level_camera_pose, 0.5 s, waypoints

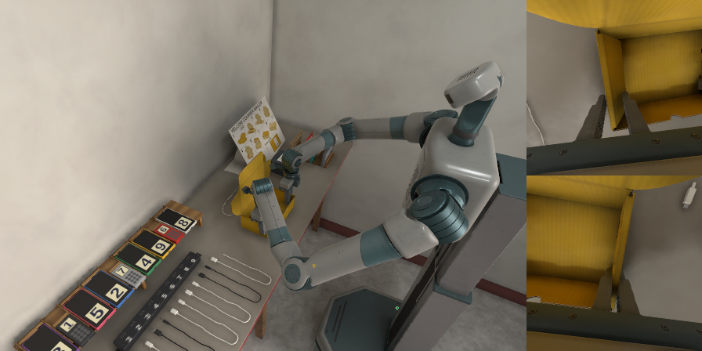R 142 1071 1088, 1 100 2, 48 -2 88, 9. L 31 1051 903, 6 99 11, 47 -13 88, 32. Base. Camera 1096, 1 64 77, 100 -2 0
R535768522501600502548498588009 L508763476506599511547487588032 B500500500

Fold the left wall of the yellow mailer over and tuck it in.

R536768522502600503547496588000 L508767475501600500547500588032
